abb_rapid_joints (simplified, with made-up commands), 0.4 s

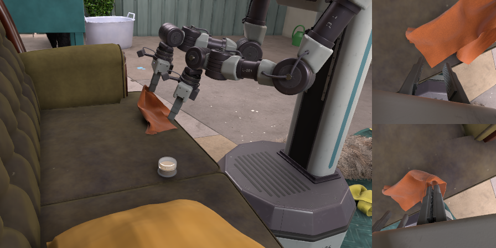R joints 1 -2 22 106 -29 -89 19, 450 -301 499, 29 -7 -95, -20 -98 1, 2. L joints 16 -7 -56 79 -7 -75 28, 414 -154 463, 29 -19 -94, -58 -81 -1, 44. Torso joints 515. Camera 781 780 926, -37 -82 -44, -92 38 7
T_ROB_R: MoveAbsJ [1.0,-1.7,21.9,105.7,-29.3,-88.5,18.5], v10, fine, tool0;
T_ROB_R: g_MoveTo 2.0;
T_ROB_L: MoveAbsJ [16.4,-6.9,-56.2,78.8,-6.7,-75.0,28.5], v10, fine, tool0;
T_ROB_L: g_MoveTo 43.6;
Set_torso [514.6];

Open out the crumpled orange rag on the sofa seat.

T_ROB_R: MoveAbsJ [1.0,-1.6,21.9,105.6,-29.2,-88.5,18.6], v10, fine, tool0;
T_ROB_R: g_MoveTo 5.3;
T_ROB_L: MoveAbsJ [16.7,-7.1,-56.9,75.5,-6.0,-72.0,28.6], v40, fine, tool0;
